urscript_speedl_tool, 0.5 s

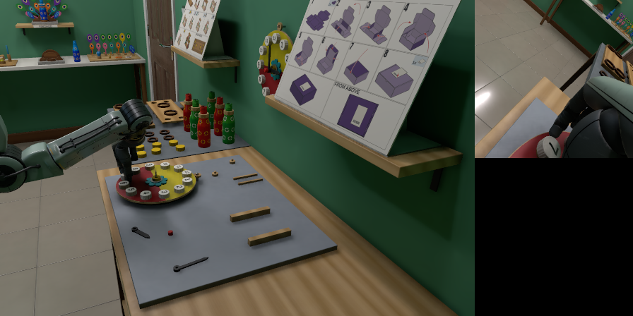R -347 552 1073, 0 100 1, -50 0 86, 22, tips 19 27 149, 21 83 150, 9 54 76, -14 51 68. Base. Camera 610, 1 42 91, 100 -2 0

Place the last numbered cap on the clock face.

speedl(in_tool([0.000, 0.000, -0.026, 0.00, 0.00, 0.00]), a=5)
rq_move(206)
set_thumb([0.000, 0.001, 0.000])
set_index([-0.002, 0.000, 0.000])
set_middle([0.000, -0.001, 0.012])
set_ring([0.000, -0.002, 0.009])
set_base([0.000, 0.000, 0.000])
